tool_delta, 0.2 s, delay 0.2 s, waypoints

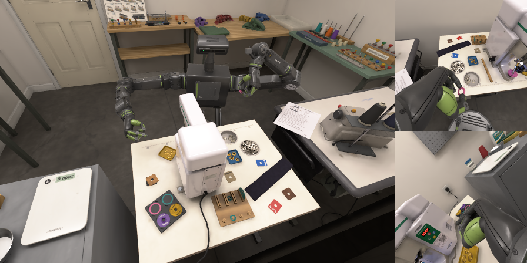R -206 606 529, 91 18 -37, -38 0 -93, 0, tips 21 44 80, 17 48 125, 6 44 74, -10 40 66, -22 39 60. L 250 539 785, -55 83 -4, -45 -27 85, 7, tips 17 -30 107, 18 -61 108, 7 -44 70, -10 -41 62, -22 -39 57. Base. Camera 1515, 3 73 68, 100 -4 0

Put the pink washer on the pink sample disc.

R500500500500499500500t500500500i500500500m500500501r500500500l500500500 L501501501500499500499t500499500i500501499m500500500r500501501l501500501 B474482565
